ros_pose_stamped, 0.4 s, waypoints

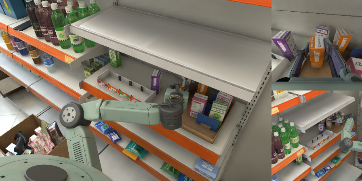R 737 -194 858, 95 -9 -29, -9 -100 0, 40. Base. Camera 70 -172 1417, 72 19 -67, 22 -97 -4
pose: {position: {x: 0.7366, y: -0.1940, z: 0.8580}, orientation: {x: 0.802, y: -0.036, z: 0.595, w: 0.028}}
gripper: {position: 0.0397}
base: {forward: 0.0000, left: 0.0000, turn_left: 0.000}

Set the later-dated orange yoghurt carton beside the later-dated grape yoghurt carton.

pose: {position: {x: 0.7371, y: -0.1938, z: 0.8645}, orientation: {x: 0.804, y: -0.039, z: 0.592, w: 0.029}}
gripper: {position: 0.0351}
base: {forward: -0.0011, left: -0.0001, turn_left: 0.000}
